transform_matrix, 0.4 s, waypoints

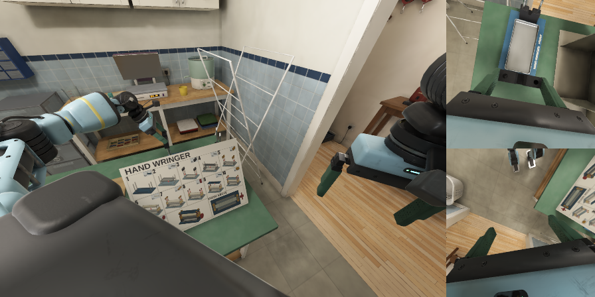R 346 -116 1193, 0 0 -100, 0 100 0, 110. L 504 562 1023, 36 -33 -87, -68 -73 0, 82. Base. Head 27 40. Camera 107 39 1439, 68 35 -64, 45 -89 0
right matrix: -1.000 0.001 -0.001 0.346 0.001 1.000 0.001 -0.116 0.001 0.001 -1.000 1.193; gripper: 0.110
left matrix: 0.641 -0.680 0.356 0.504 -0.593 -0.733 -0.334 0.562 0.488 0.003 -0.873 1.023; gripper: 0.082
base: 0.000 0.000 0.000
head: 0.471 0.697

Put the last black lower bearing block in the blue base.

left matrix: 0.641 -0.680 0.356 0.503 -0.592 -0.733 -0.334 0.562 0.488 0.003 -0.873 0.940; gripper: 0.070
